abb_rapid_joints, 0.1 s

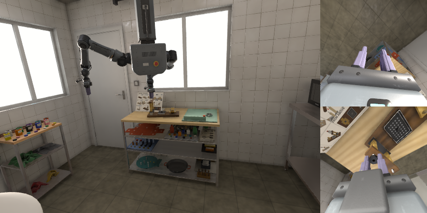R joints 77 15 -108 78 -67 -8 -150, 488 -76 242, 0 0 -100, -84 -55 0, 25. L joints 31 126 -71 118 -47 13 2, 169 620 416, 0 0 -100, 100 0 0, 40. Torso joints 764. Base. Camera -1606 239 655, 95 -19 -25, -21 -97 -7
T_ROB_R: MoveAbsJ [77.1,15.3,-107.6,77.8,-66.7,-7.8,-150.4], vmax, fine, tool0;
T_ROB_R: g_MoveTo 24.8;
T_ROB_L: MoveAbsJ [31.2,126.0,-71.0,117.5,-47.2,12.7,2.4], vmax, fine, tool0;
T_ROB_L: g_MoveTo 40.0;
Set_torso [764.0];
Set_base [0.0,0.0,0.0];

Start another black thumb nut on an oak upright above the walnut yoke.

T_ROB_R: MoveAbsJ [76.7,15.1,-107.9,77.2,-66.1,-7.9,-150.8], vmax, fine, tool0;
T_ROB_R: g_MoveTo 0.1;
Set_base [0.0,-0.1,0.0];
